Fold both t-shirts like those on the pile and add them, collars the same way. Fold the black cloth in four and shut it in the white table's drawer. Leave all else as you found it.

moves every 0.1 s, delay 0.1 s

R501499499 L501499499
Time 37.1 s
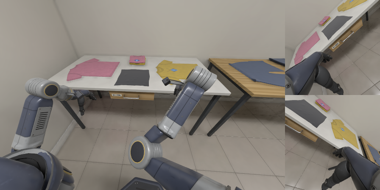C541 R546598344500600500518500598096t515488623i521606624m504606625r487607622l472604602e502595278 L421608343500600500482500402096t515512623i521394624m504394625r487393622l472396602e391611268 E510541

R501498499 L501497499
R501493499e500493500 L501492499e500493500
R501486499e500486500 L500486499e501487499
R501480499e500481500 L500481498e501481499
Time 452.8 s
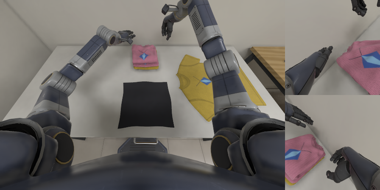C560 R535590406500600501466500594034t515522624i521571625m504571625r487571622l473574609e572569315 L469606403509595529470530409029t556396574i527356597m504347602r482355598l460378585e410584304 E500560

L486484488496504501500
L495493495498502500500
L499498499499501500500
hold
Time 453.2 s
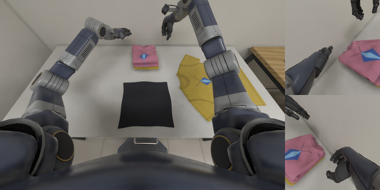C560 R535590406500600501466499594034t515522624i521571625m504571625r487571622l473574609e572569315 L465601400509596525467526410029t556396574i527356597m504347602r482355598l460378585e407582303 E500560

hold
hold
R500496498e500494500 L500496499e500494501
R500490498e500487500 L501490499e500487501
R500482498e499481501 L500482498e501482501
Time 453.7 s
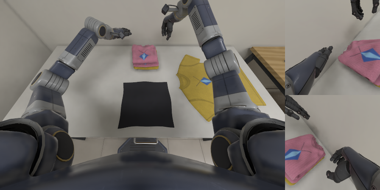C560 R535590406500600500466500594034t515522624i521571625m504571625r487571622l473574609e572569315 L465601400509597524466526410029t556396574i527356597m504347602r482355598l460378585e407581303 E500560

R500476498e497477501 L500476498e502479502
R501473499e496475502 L500474499e502477502
R500475499e496477501 L501476499e502478502
R500480499e497480501 L500480499e502481501
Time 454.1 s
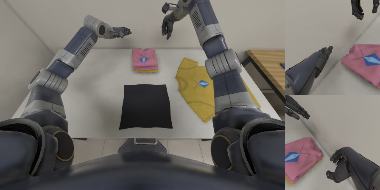C560 R535588406500600501466499594034t515522624i521571625m504571625r487571622l473574609e572568315 L465600400509597525466526410029t556396574i527356597m504347602r482355598l460378585e407581303 E500560

R500482498e498480501 L500481499e502481501
R500481498e498479500 L500480499e502480501
R500482498e499481500 L500483498e501481500
R500490498e498488500 L501490498e501488500
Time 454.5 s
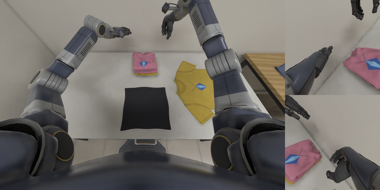C560 R535589406500600501466500594034t515522624i521571625m504571625r487571622l473574609e572567315 L465600400509597525466526410029t556396574i527356597m504347602r482355598l460378585e407580303 E500560

hold
hold
hold
R500498499 L500498499
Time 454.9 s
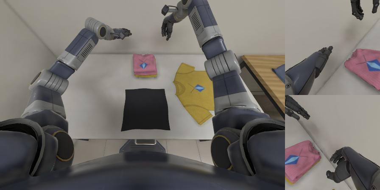C560 R535590406500600501466500594034t515522624i521571625m504571625r487571622l473574609e573569315 L465602400509597524466526410029t556396574i527356597m504347602r482355598l460378585e407582303 E500560

hold
Lt504503502i499502503
Lt519521513i498511511m500507507r501503503l500500501
Lt520550531i496523520m500519515r502512511l502503505
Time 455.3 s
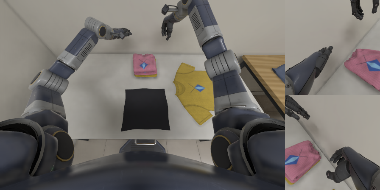C560 R535590406500600501466499594034t515522624i521571625m504571625r487571622l473574609e572569315 L465602400509597525466526410030t557397575i527357597m504347602r482355598l460378585e407581303 E500560

Lt497577544i496530522m500534520r503519516l506509511
Lt453590538i497521514m500531515r504528518l509512512
Lt443570519i498516508m500524508r503520511l508512510
Lt461536504i499509504m500515503r502516507
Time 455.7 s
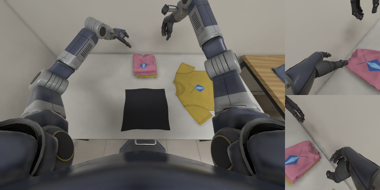C560 R535590406500600501466500594034t515522624i521571625m504571625r487571622l473574609e572569315 L465602400509597524466526410074t561472621i522386621m504379623r486375614l466385595e407581303 E500560

Lt486517497r501509503l503505504
Lt491506498l502503502
Lr500503501l502503502 B500498500
B498492500
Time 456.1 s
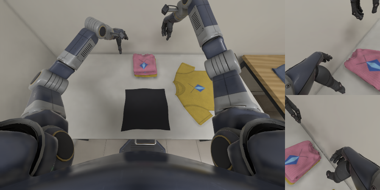C560 R535590406500600501466500594034t515522624i521571625m504571625r487571622l473574609e572569315 L465602400509597524466526410096t520511624i521394624m505394626r488392621l471394601e407581303 E500560

B496483500
B495475499
R506499497 B493467499
B491460499
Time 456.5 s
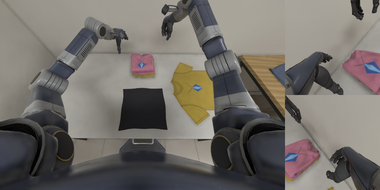C560 R536590406501600501466500594034t515522624i521571625m504571625r487571622l473574609e574569315 L466602400509597524467526409096t515512623i521395624m504394626r487393622l472396602e408581303 E500560

B490454499
B489448498
B488443498
B487439498
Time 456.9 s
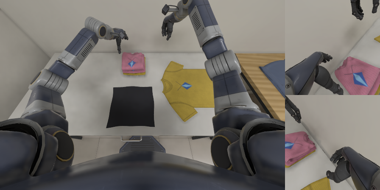C560 R536590406500600501466500594034t515522624i521571625m504571625r487571622l473574609e573569315 L465602400509597524466526410096t515512623i521395624m504394626r487393622l472396602e408581303 E500560

B486436498
B485434498
B485432498
B485432498
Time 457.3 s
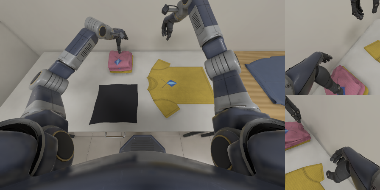C560 R535590406500600501466500594034t515522624i521571625m504571625r487571622l473574609e577569314 L465602400509597524466526410096t515512623i521395624m504394626r487393622l472396602e411581302 E500560

B486433498
B486435498
B487438499
B487442499
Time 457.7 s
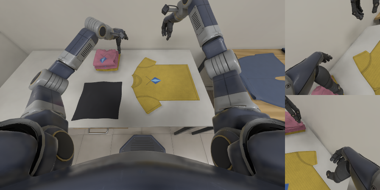C560 R535590406500600501466499594034t515522624i521571625m504571625r487571622l473574609e572569315 L465602400509597524466526410096t515512623i521395624m504394626r487393622l472396602e407581303 E500560

B488447498
B490453498
B492459499
B493466499
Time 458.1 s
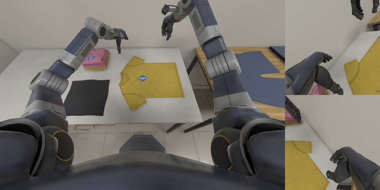C560 R535590406500600501466499594034t515522624i521571625m504571625r487571622l473574609e572569315 L465601400509597525466526410096t515512623i521395624m504394626r487393622l472396602e406581303 E500560

B494473499
B496481500
B497489500
hold
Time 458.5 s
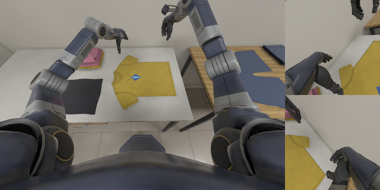C560 R535590406500600501466499594034t515522624i521571625m504571625r487571622l473574609e571569315 L465601400509597525466526410096t515512623i521395624m505394626r487393622l472396602e406581303 E500560

hold
hold
hold
hold
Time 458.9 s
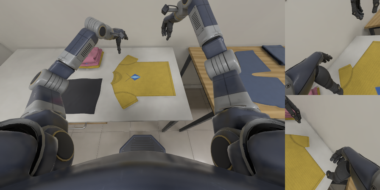C560 R535590406500600501466500594034t515522624i521571625m504571625r487571622l473574609e573569315 L465602400509597524466526409096t515512623i521395624m504394626r487393622l472396602e407581303 E500560

hold
hold
hold
R503510485t500502500i500498500m500498500r500498500l500498500 L499507483499501501500t500494502i500502501m500502500r500503500l500501501
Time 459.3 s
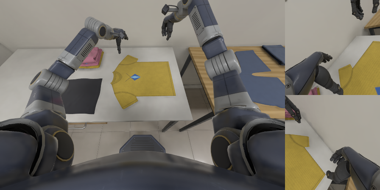C560 R535590406500600501466499594034t515522624i521571625m504571625r487571622l473574609e572569315 L465602400509597525466526410096t515512623i521395624m504394626r487393622l472396602e407581303 E500560

R508520471500501500500t500503500m500499500 L499515467497502501500t500485501i500511501m500511500r500511500l500507504
R510523466t501512498i500493499m500497500 L499517461496502501500t500485501i500511501m499511500r500512500l500508504
R509522466500501500500t500502500i500498500m500499500 L500516461496502502500t500490500i500512500m499511500r500511500l500509504e486512483
R508523467t500509498i500495499m500497500 L499518462496502502500t500491500i500511500m500511500r500511500l500509503e487511483
